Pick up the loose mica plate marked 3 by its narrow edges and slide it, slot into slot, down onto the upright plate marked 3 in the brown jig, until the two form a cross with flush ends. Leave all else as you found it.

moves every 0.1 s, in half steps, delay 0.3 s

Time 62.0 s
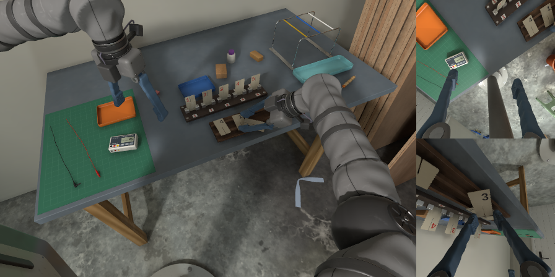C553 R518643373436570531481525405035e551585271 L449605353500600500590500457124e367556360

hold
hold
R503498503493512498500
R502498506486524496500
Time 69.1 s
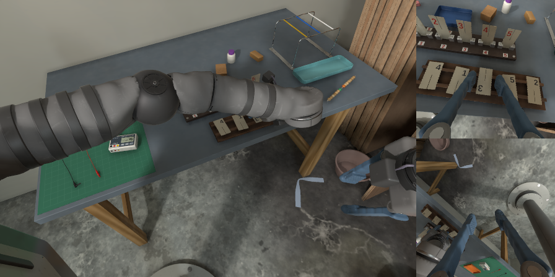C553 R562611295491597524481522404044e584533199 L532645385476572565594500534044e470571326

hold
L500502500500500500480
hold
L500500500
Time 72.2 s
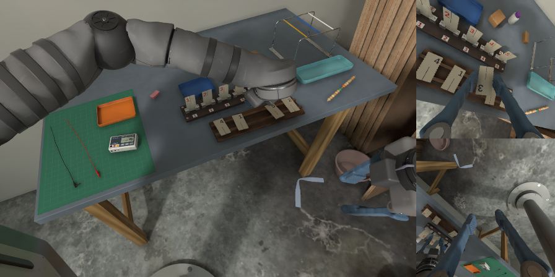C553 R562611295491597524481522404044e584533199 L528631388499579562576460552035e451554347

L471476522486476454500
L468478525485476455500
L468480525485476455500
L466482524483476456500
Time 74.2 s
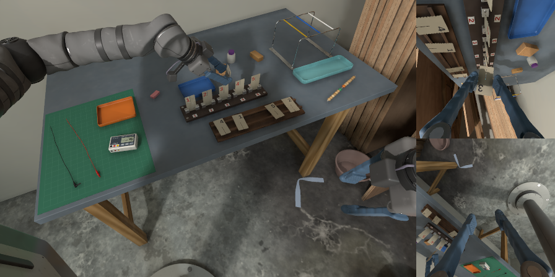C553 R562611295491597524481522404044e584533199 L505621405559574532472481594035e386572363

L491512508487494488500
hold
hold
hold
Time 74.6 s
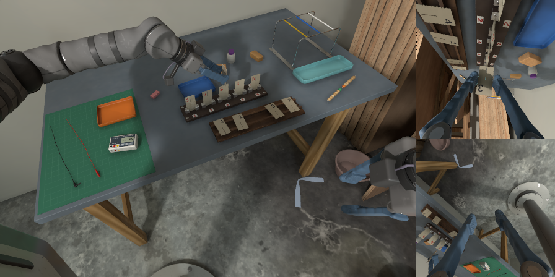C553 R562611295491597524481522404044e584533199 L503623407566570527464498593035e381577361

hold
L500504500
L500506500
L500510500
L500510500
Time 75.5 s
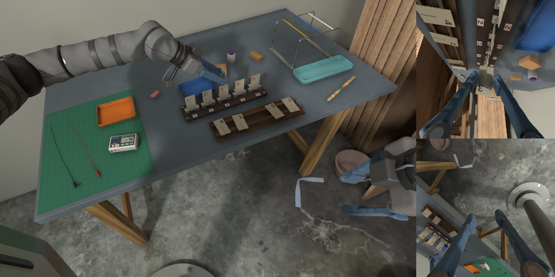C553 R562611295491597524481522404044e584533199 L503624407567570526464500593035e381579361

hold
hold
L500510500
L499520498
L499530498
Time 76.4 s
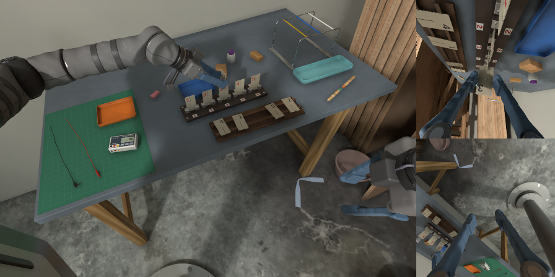C553 R562611295491597524481522404044e584533199 L503628407567570526464500593035e381580360

L500516500
L500514500
L500512500
L500510500
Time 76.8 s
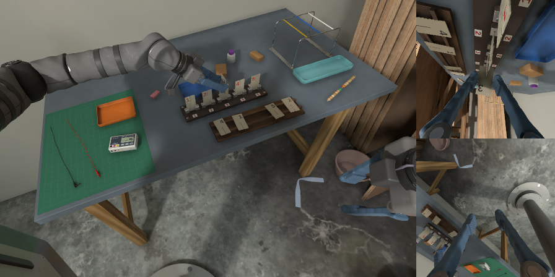C553 R562611295491597524481522404044e584533199 L503633407567570526464500593035e381582360

hold
hold
hold
L500500500
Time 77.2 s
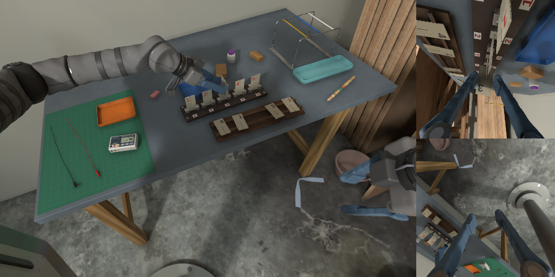C553 R562611295491597524481522404044e584533199 L503634407567570526464500593035e382583359

hold
L500502500
L500512500
L500522500
L500532500
L500534500
L500532500
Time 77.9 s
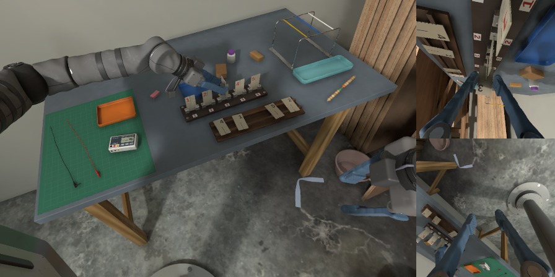C553 R562611295491597524481522404044e584533199 L503635407567570526464500593035e382583359

L500526500
L500518500
L500514500
hold
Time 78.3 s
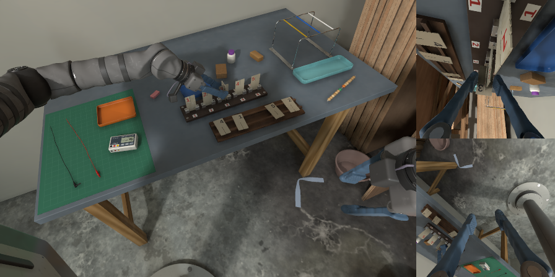C553 R562611295491597524481522404044e584533199 L503640407567570526464500593035e382586358

hold
hold
L500504500500500500521
hold
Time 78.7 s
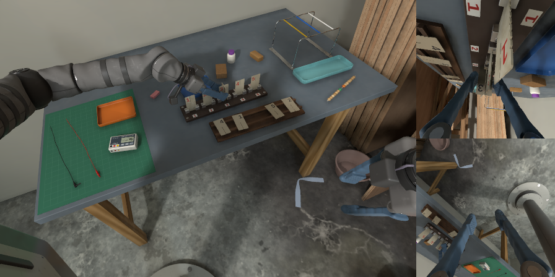C553 R562611295491597524481522404044e584533199 L503642407567570526464500593035e383587358

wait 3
L500498500
L496488498
L489472496
L479446491
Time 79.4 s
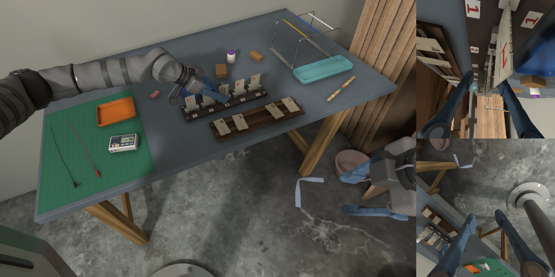C553 R562611295491597524481522404044e584533199 L503642407567570526464500593056e383587358

L468418488
L460398484
L455386481
L460402484
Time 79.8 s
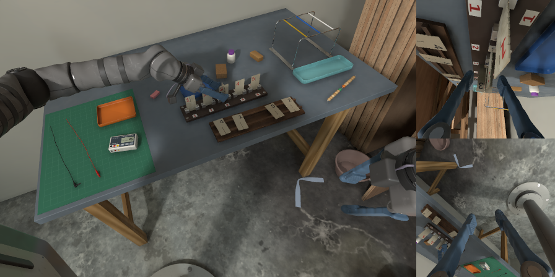C553 R562611295491597524481522404044e584533199 L501638406567569527463500593056e379584359

L474434488
hold
hold
hold
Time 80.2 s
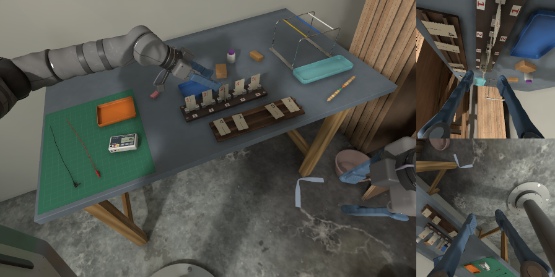C553 R562611295491597524481522404044e584533199 L495622404567569527463499593056e372577359

hold
hold
hold
hold
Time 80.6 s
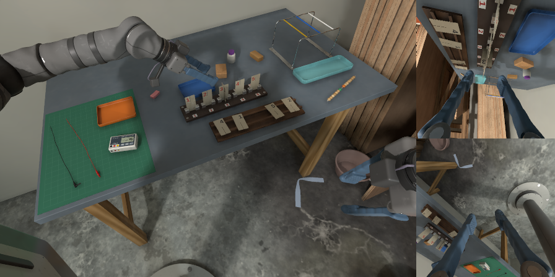C553 R562611295491597524481522404044e584533199 L494619403567570526464500593056e371576359

hold
hold
hold
hold
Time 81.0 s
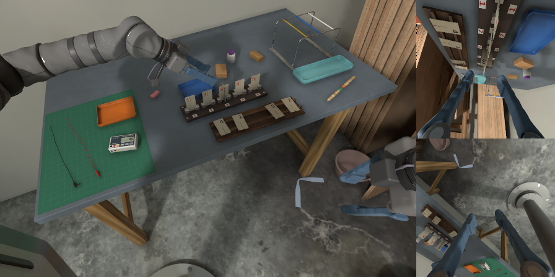C553 R562611295491597524481522404044e584533199 L494619404567570526464500593056e371576359

hold
hold
hold
hold
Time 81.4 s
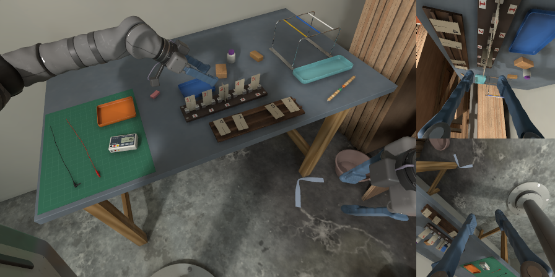C553 R562611295491597524481522404044e584533199 L494619404567570526464500593056e371576359

done
